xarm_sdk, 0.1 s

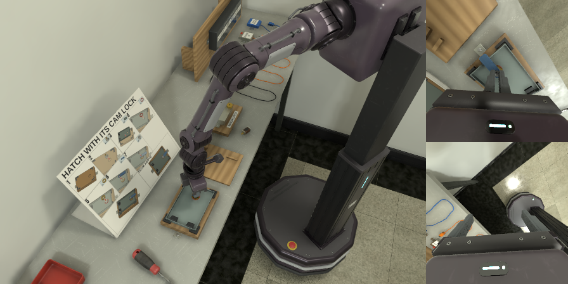R 375 -399 1037, 0 0 -100, -100 0 0, 110. L 118 607 911, -1 0 -100, -96 27 1, 8. Base. Camera -464 972 2025, 51 -38 -78, -60 -80 1
right.set_servo_cartesian([374.7, -398.9, 1037.3, -179.8, 0.1, -89.9])
right.set_gripper_position(850)
left.set_servo_cartesian([118.5, 607.1, 911.5, 179.5, 0.1, -105.9])
left.set_gripper_position(59)
base.move(0.0, 0.0, 0.0)

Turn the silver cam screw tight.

right.set_servo_cartesian([374.5, -398.5, 1037.5, -179.8, 0.1, -89.9])
left.set_servo_cartesian([119.4, 607.3, 909.4, 179.4, 0.0, -134.4])
left.set_gripper_position(0)
base.move(0.0, -0.1, 0.0)
